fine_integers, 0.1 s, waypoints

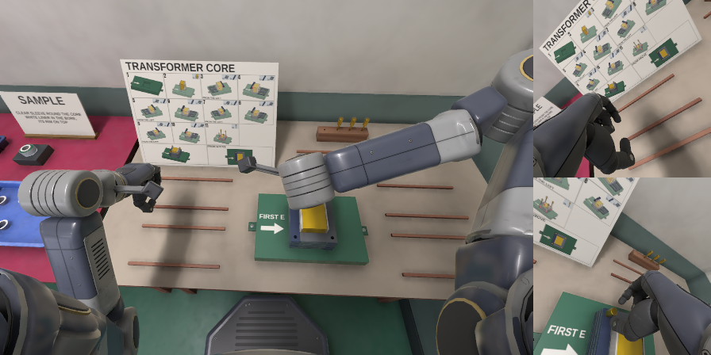R 398 -73 124, 2 1 -100, 95 -30 2, 14, tips 16 27 124, 15 66 126, 7 44 66, -10 42 58, -22 41 52. L 382 270 114, 0 1 -100, -100 0 0, 16, tips 17 -25 106, 17 -69 107, 6 -43 74, -10 -40 66, -21 -39 60. Base. Head 0 55. Camera 105 0 592, 57 0 -82, 0 -100 0
39824,-7348,12418,25291,18542,290,1359,1575,2677,12444,1494,6629,12575,658,4443,6563,-988,4161,5815,-2200,4144,5212,38199,26974,11364,-22203,22125,5,1584,1710,-2526,10646,1701,-6911,10736,631,-4309,7422,-1009,-3999,6599,-2109,-3916,5953,0,0,0,-12,9613

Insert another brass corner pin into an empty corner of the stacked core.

39822,-7303,12868,25258,18555,339,1618,1529,2501,12438,1473,6855,12573,655,4403,6902,-992,4149,6107,-2145,4010,5550,38222,26939,11362,-22200,22121,14,1736,1708,-2519,10647,1645,-6959,10823,632,-4337,7342,-1019,-4019,6560,-2073,-3920,5956,-35,-67,-4,-5,9574
